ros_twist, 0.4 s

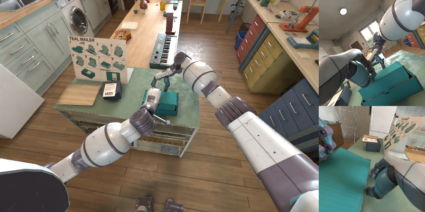R 728 90 838, -38 5 -93, 13 99 0, 37, tips 23 29 153, 30 86 154, 5 87 154. L 575 88 933, 52 1 -85, -85 -1 -52, 0, tips 19 -52 151, 31 -64 154, 5 -65 154. Base. Head 8 55. Camera 142 10 1504, 57 8 -82, 14 -99 0

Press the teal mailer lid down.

right_twist: {linear: {x: 0.000, y: 0.000, z: 0.000}, angular: {x: 0.00, y: 0.00, z: 0.00}}
right_gripper: {position: 0.037}
right_thumb: {thumb_x: 0.000, thumb_y: 0.000, thumb_z: 0.000}
right_index: {index_x: 0.000, index_y: 0.000, index_z: 0.000}
right_middle: {middle_x: 0.000, middle_y: 0.000, middle_z: 0.000}
left_twist: {linear: {x: 0.009, y: 0.002, z: -0.083}, angular: {x: 0.01, y: 0.05, z: -0.01}}
left_gripper: {position: 0.000}
left_thumb: {thumb_x: 0.003, thumb_y: -0.034, thumb_z: -0.013}
left_index: {index_x: -0.004, index_y: 0.023, index_z: -0.009}
left_middle: {middle_x: 0.002, middle_y: 0.013, middle_z: -0.006}
cmd_vel: {linear: {x: 0.000, y: 0.000}, angular: {z: 0.000}}
head: {pan: 0.00, tilt: 0.00}
